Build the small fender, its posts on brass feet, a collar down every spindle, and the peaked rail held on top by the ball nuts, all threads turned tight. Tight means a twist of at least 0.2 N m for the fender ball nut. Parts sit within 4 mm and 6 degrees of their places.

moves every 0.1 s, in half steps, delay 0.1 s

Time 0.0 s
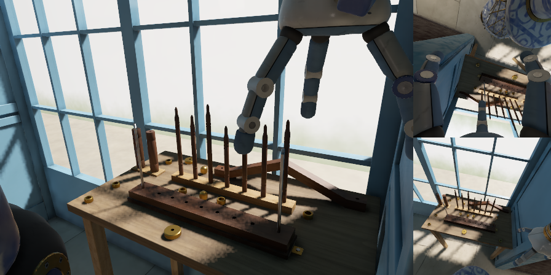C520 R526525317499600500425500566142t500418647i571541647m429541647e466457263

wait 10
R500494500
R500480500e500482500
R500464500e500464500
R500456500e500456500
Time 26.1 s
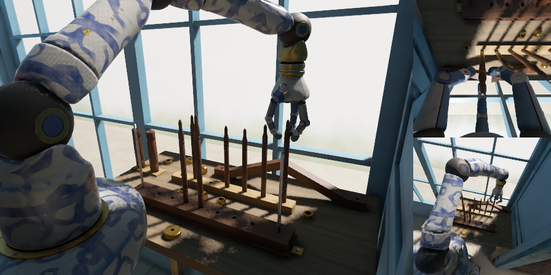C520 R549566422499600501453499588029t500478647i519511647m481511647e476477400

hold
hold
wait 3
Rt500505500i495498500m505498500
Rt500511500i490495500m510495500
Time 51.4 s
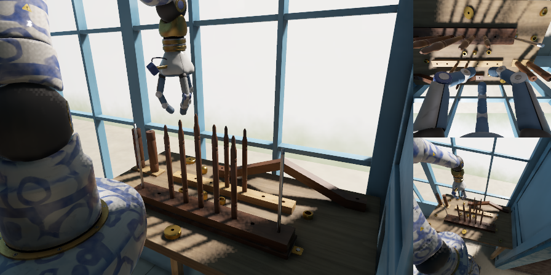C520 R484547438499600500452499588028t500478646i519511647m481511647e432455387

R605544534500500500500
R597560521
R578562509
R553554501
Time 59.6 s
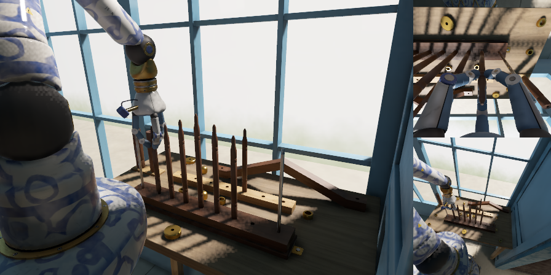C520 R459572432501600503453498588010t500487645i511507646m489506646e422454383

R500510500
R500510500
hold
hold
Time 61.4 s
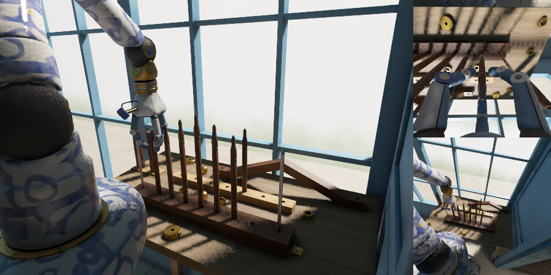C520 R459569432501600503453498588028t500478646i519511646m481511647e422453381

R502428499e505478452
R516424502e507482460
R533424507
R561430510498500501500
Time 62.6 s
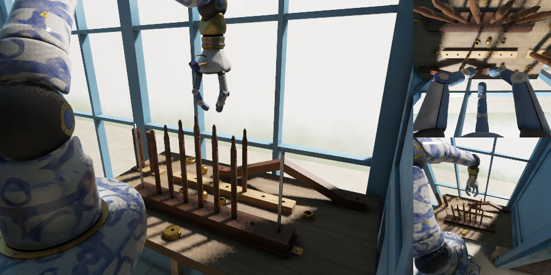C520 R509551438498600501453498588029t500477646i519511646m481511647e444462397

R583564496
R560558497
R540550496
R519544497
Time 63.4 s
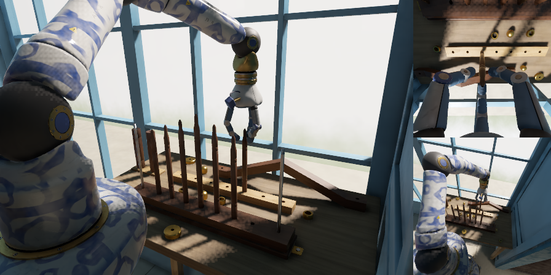C520 R524573437498600500453499588029t500477646i519511646m481511647e458475407

R498528501
R499516498
R500504500
hold
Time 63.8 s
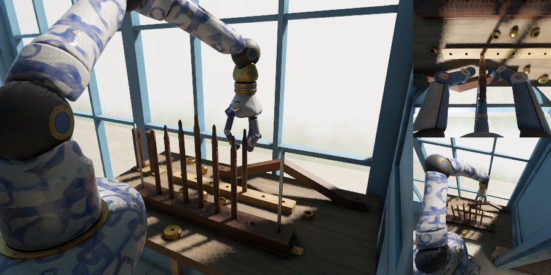C520 R524577437499600500454499589029t500477646i519511646m481511647e458477408

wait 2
Rt500504500i497498500m504498500
Rt500510500i492496500m508495500
Rt500507500i494497500m505497500
Rt500504499i495497498m505497498
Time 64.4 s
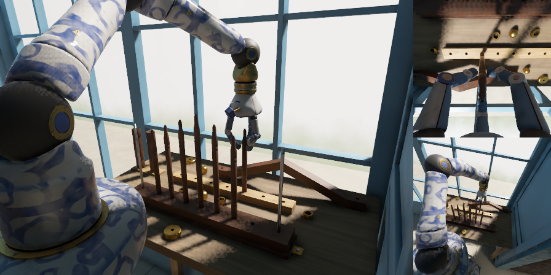C520 R524577437499600500453499589015t500485647i514508646m486508647e458477408

Rt500502500i498499500m503498500
Rt500504500i497498500m504498500
Rt500502499i497498499m503498499
Rt500505497i492496495m508496495
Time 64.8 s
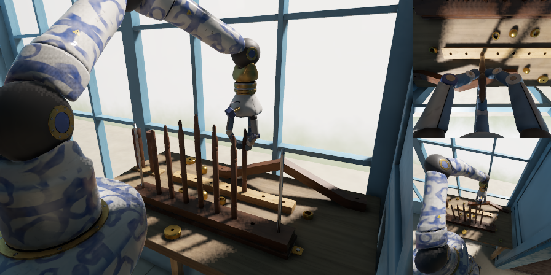C520 R524577437499600500453499589012t500486647i513507647m488507647e458477408

Rt500508495i488493492m512493492
Ri489494493m511494493
R500496500i490495494
R500484500
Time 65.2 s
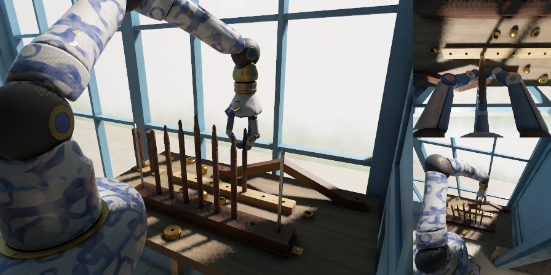C520 R524577437499600500453499589010t500487646i511506645m489506646e458476408

R500474500
R499468498
R499470491
R502474477
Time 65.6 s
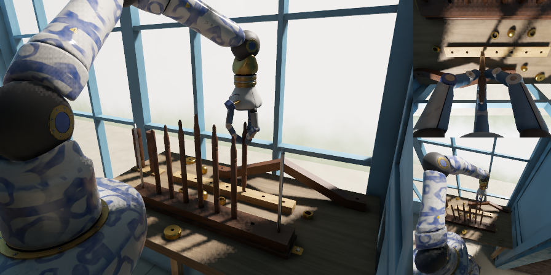C520 R524571437499600500453499588010t500487646i511506645m489506646e457473406

R503474457
R504466440
R504458426e491462463
R505450411e490456454
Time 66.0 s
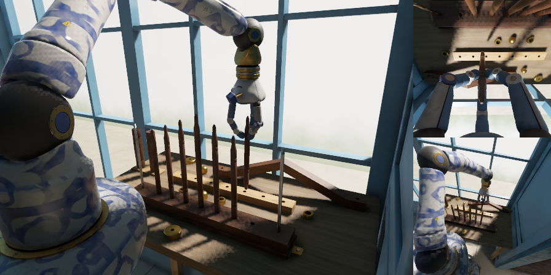C520 R525564425499600501453499588010t500487646i511506645m489506646e456466399

R504450402e490454447
R502456404e491458446
R501470413e494468454
R498488427e498478463
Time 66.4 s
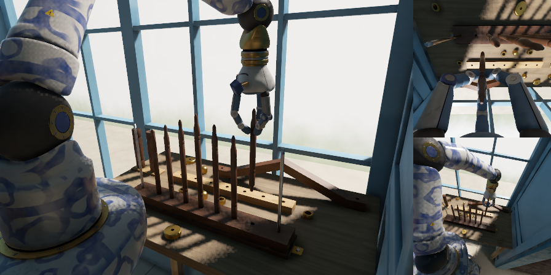C520 R525554405499600501453499588010t500487646i511506645m489506646e454457387

R495506441e501486476
R492524458e503494491
R492536472e508502502
R494542483e511508510
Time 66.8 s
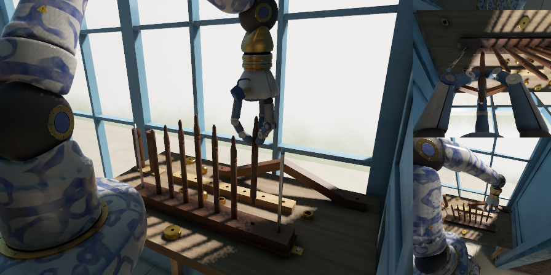C520 R524559395499600501453499588010t500487646i511506645m489506646e455455384

R496540491e510510512
R495530496e509510511
R497518499
R500508500
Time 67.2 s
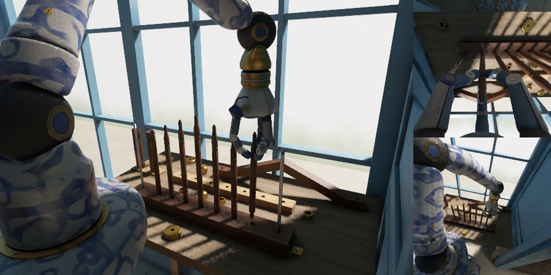C520 R523566394499600500453499588010t500487646i511506645m489506646e456457386

hold
R500500500
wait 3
R500502500
R497508499501500497500
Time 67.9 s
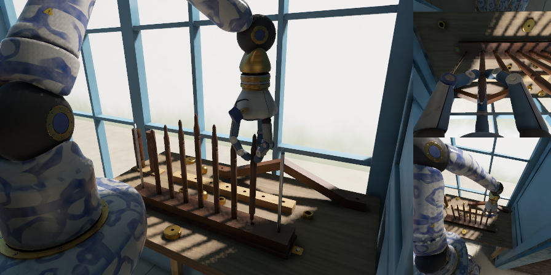C520 R523566393499600500453499588010t500487646i511506645m489506646e457457386

R496510498
R499510498501500497500
R500512500
R500512500
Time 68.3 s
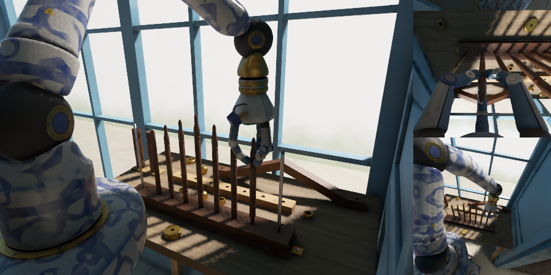C520 R523569393501600501453500588010t500487646i511506645m489506646e457457387

R499510498
R500510500
R500510500
R500510500
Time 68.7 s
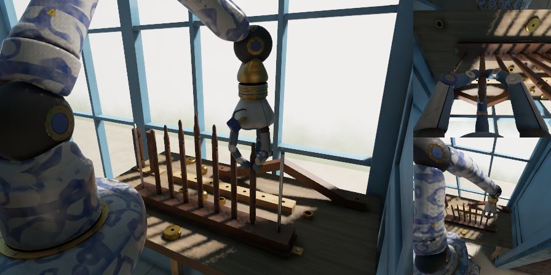C520 R523571393501600501453500588010t500487646i511506645m489506646e458458387

R500510500
R500510500
R500508500
hold
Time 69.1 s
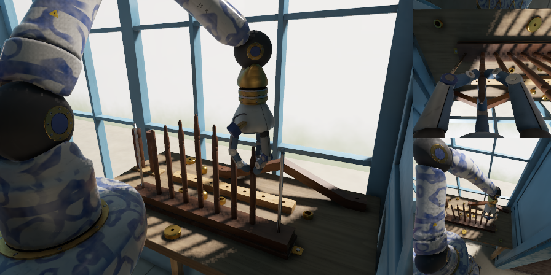C520 R523573393501600501453500589010t500487646i511506645m489506646e459459388

hold
Rt500506497i491496496m509495495
Rt500503499i496498498m504498498
Rt500499500i501500500m499500500
Rt500499500m499501500
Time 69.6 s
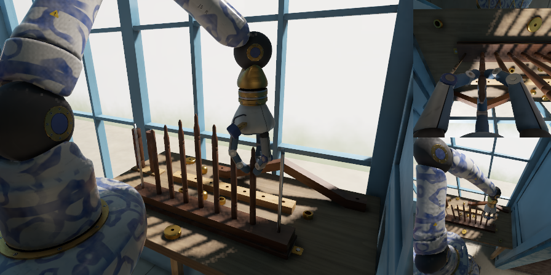C520 R523573393501600501453500588011t500487646i512507645m488507646e459459388

Rt500498500i501501500m499501500
Rt500498500i502501500m498501500
Rt500496500i504503500m496502500
Rt500490500i509506500m491505500
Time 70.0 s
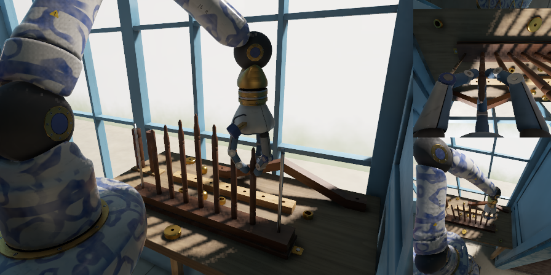C520 R523573393501600501453500588018t500483646i515508646m486508646e459459388

Rt500485501i514508501m486508501
Rt500482501i516510501m484509501
Rt500485500i514508500m486508500
Ri508505500
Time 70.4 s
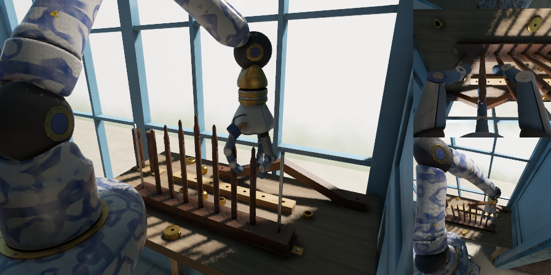C520 R523573393501600501453500588056t500464647i531518646m469518647e459459388

Ri504502500
Rm498501500
R500498500
R500480500
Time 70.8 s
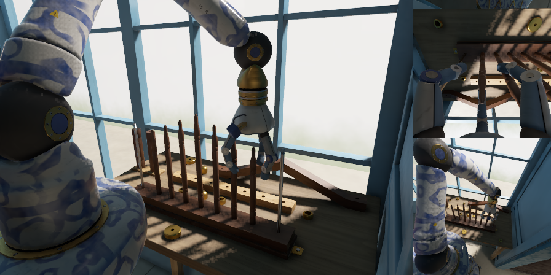C520 R523573393501600501453500589064t500460646i534520646m465520646e459459388

R500456500
R499428498e469476475
R498404501e463470465
R497398514e464474463
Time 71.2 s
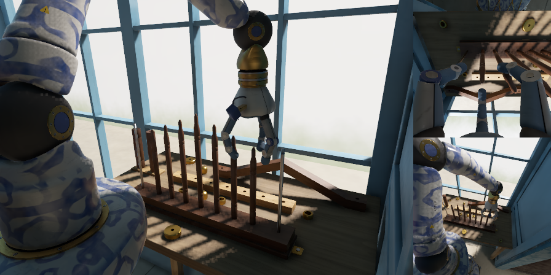C520 R522559394501600501453500588064t500460646i535520646m465520646e453454382

R498404527e472482471
R497428533e480490484
R495456529
R491484501499498503500
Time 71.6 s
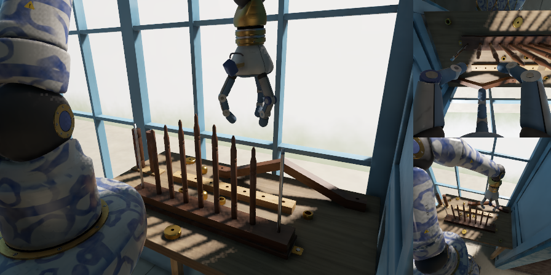C520 R522543399501600501453500588064t500460646i535520646m465520646e448451378

R488504467499494503500
R482524435499486506500
R473540418497476509500
R461556421494470513500
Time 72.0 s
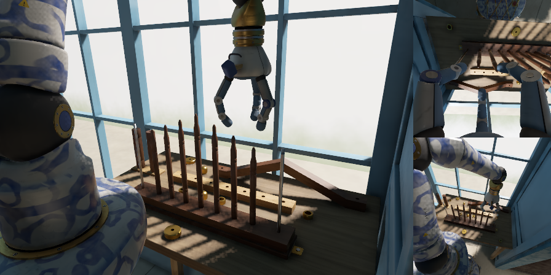C520 R518547387497600500444499583064t500460646i535520646m465520646e448448371

R447568437493466514500e508500497
R436578463494464516500e509508518
R426586488496462517500e513514532
R422592508496466517500
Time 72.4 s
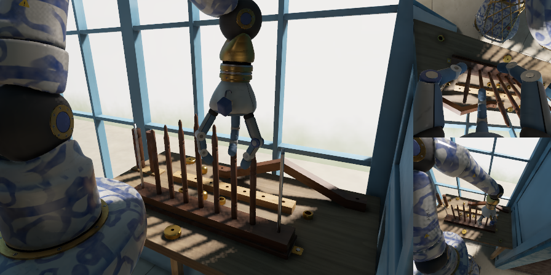C520 R504564378486599494425494565064t500460646i535520646m465520646e451449373

R420592523497470514500
R420590535499482510500
R422588541500492504500
R422588545e502536558
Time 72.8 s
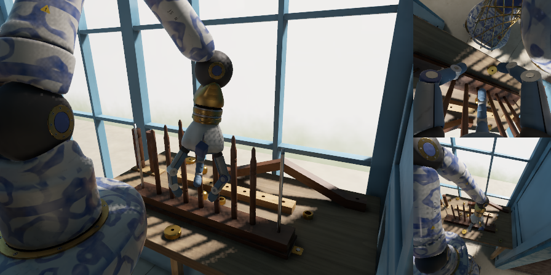C520 R486584384480597489416489553064t500460646i535520646m465520646e453455385

R426588548e502542563
R436582544e508544557
R448572538e514540548
R465554527e517534534
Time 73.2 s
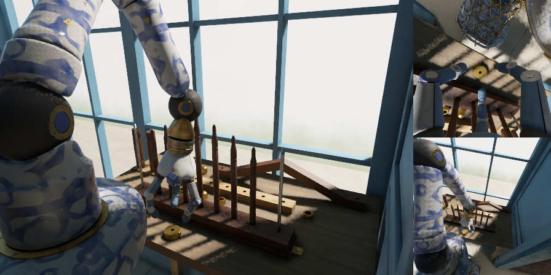C520 R472602393480597489416489553064t500460646i535520646m465520646e454465398

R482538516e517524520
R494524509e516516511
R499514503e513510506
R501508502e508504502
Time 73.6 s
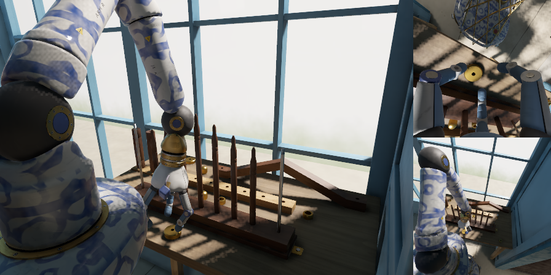C520 R469608395480597489416489554064t500460646i535520646m465520646e457469402

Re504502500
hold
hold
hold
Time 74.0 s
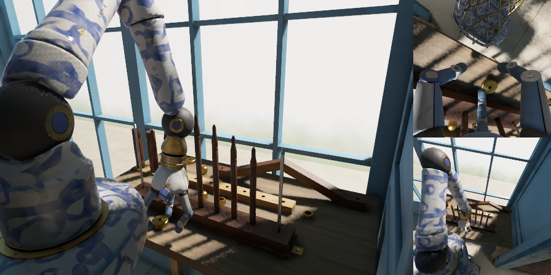C520 R469609395480598490416489554064t500460646i535520646m465520646e458470402

R498484501t500499500i501501500m499501500
R494464506502498499500
R482442516503494498500
R472422527503488498500
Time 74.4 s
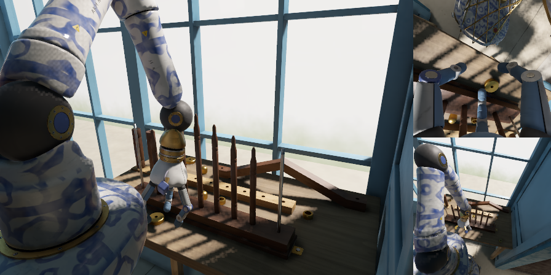C520 R468602397481598491415489552066t500459646i535520646m464521646e452464397

R461408539505482497500e412438433
R455400548506478494500
R452398555507476493500
R453400559509472492500
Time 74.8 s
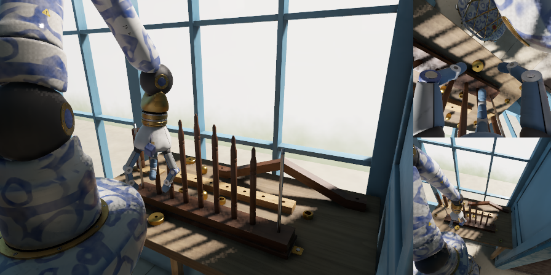C520 R459581407487599493408490538066t500459646i535521646m464521646e435451379

R456400564507470493500
R462402567507472493500
R476406570506474491500
R491414568505476492500
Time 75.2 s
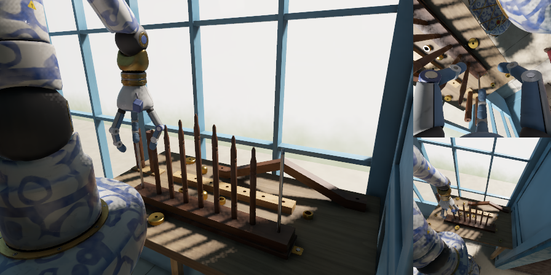C520 R451560421494600497402495517066t500459646i535521646m464521646e434445364

R517430560504482495500
R543446551504486495500
R570456538502488496500
R586462523501490497500e503508527
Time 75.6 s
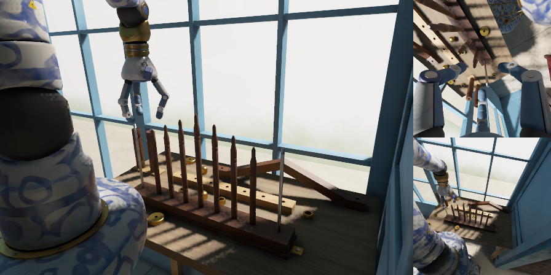C520 R459547432498600499400498505066t500459646i535521646m464521646e434446366

R584456505e508504512
R568446492e513496491
R547446484502500499500e513494480
R526456485
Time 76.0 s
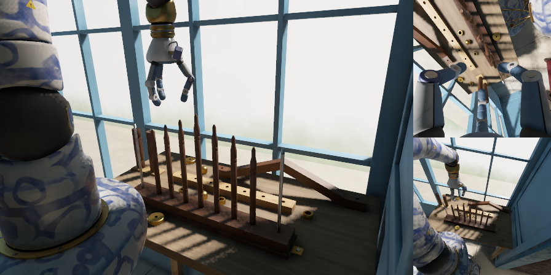C520 R474537431498600500400498503066t500459646i535521646m464521646e437446366

R511472491
R505484497
hold
R500498500
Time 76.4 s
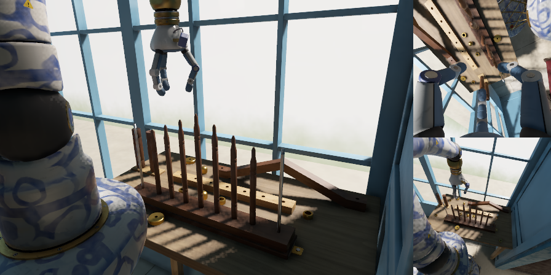C520 R476532430499600500400499503066t500459646i535521646m464521646e437445363

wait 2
B499500500
B491498500
B477494500
B467492501
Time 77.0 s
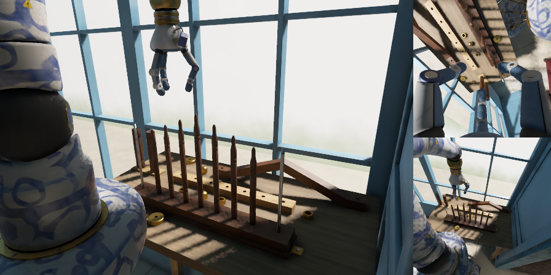C520 R475533429499600499400499503066t500459646i535521646m464521646e436445359

B467492501
B478495500
hold
hold
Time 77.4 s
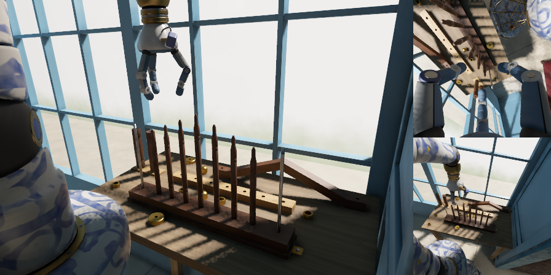C520 R471532416499600500400499503066t500459646i535521646m464521646e433445349

hold
hold
hold
hold
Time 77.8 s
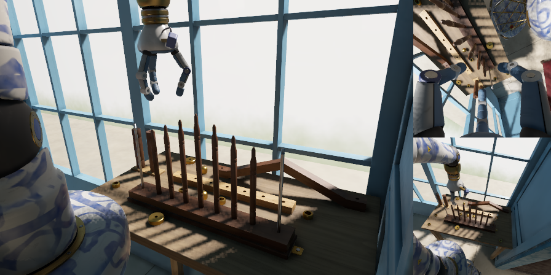C520 R471532417499600500400499503066t500459646i535521646m464521646e433445350

R499508498
R496520493
R491538489
R489558486
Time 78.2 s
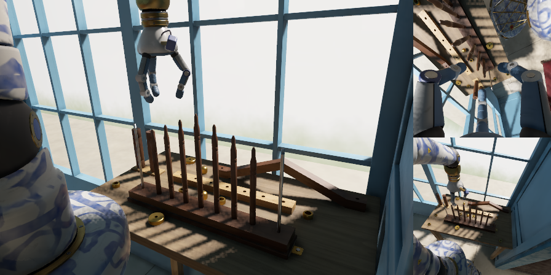C520 R470536416499600500400499503066t500459646i535521646m464521646e433445350

R485580481
R482598476498500501500
R481606474
R484608475
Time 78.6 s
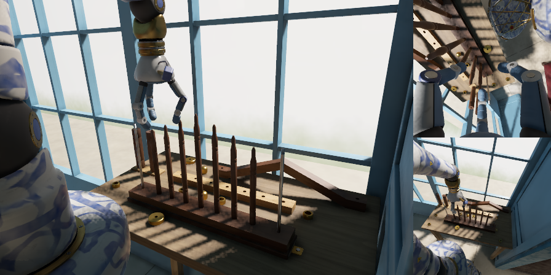C520 R467554411498600499400498503066t500459646i535521646m464521646e431447356

R486608475498500501500e491524563
R489610476e496532574
R494610480e509538577
R500610481500500500500e527544578
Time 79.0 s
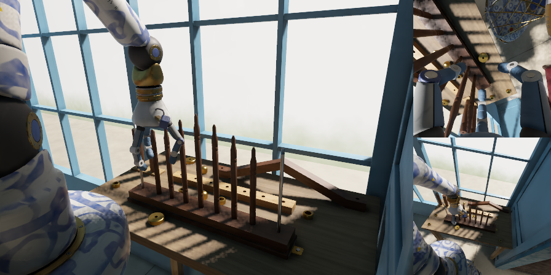C520 R464579406498600497400498503066t500459646i535521646m464521646e431454372

R501604483e538548573
R496598483e546550563
R494582487500500500500e548546548
R496564493e549538532
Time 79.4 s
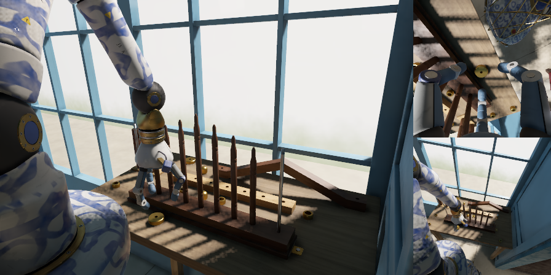C520 R464601402497600496400498503066t500459646i535521646m464521646e440465386

R498544497
R499526498
R500512500
hold
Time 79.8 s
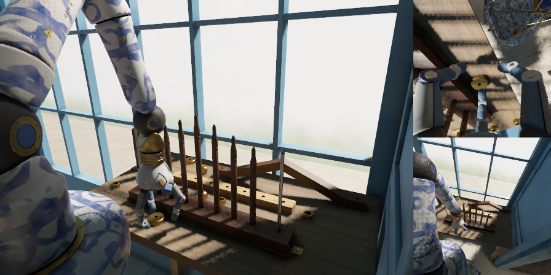C520 R463610401497600496400498503066t500459646i535521646m464521646e446469390

hold
hold
hold
R498498504
R493498507
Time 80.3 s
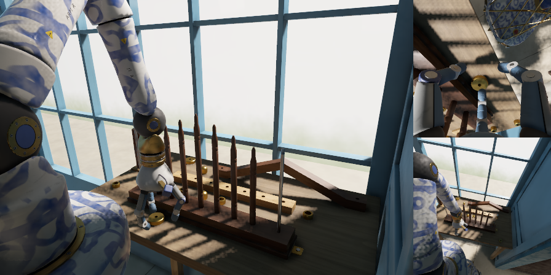C520 R463610402497600497400497503066t500459646i535521646m464521646e446469390

R485496514
R479496523
R476494525
R478494521
